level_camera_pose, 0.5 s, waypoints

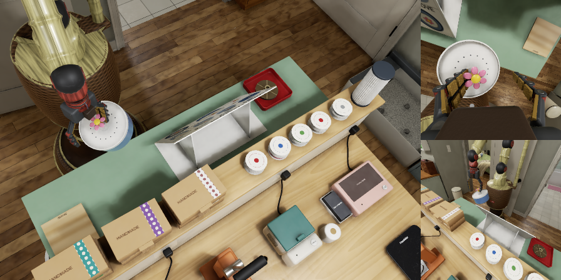R -304 1078 557, -1 100 -2, -56 -2 -83, 109. Base. Camera 2114, 7 89 44, 100 -8 0
R424769389499600498444498417109 B500500500

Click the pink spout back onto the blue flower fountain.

R424769389500600499444500417110
